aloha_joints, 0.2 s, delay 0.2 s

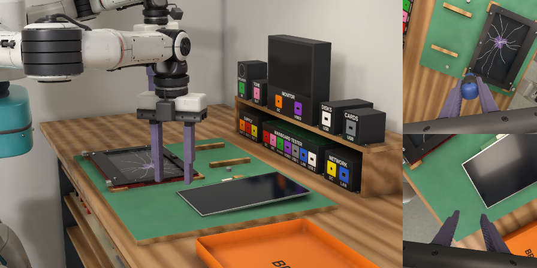R joints 103 71 -105 116 -88 85 -11, 394 -331 98, 0 0 -100, 82 -57 0, 50. L joints 99 32 -85 93 -82 99 7, 475 135 196, 0 0 -100, -82 -57 0, 31. Torso joints 334. Base. Camera 112 -1463 489, 28 93 -25, 96 -29 -2
[1.727, 0.556, -1.481, 1.627, -1.428, 1.733, 0.121, 0.24, 1.795, 1.239, -1.837, 2.030, -1.527, 1.487, -0.188, 0.39, 0.334, 0.000, 0.000, 0.000]

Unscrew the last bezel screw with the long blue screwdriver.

[1.697, 0.550, -1.441, 1.618, -1.453, 1.759, -0.803, 0.00, 1.796, 1.239, -1.837, 2.030, -1.527, 1.487, -0.188, 0.39, 0.334, 0.000, 0.000, 0.000]
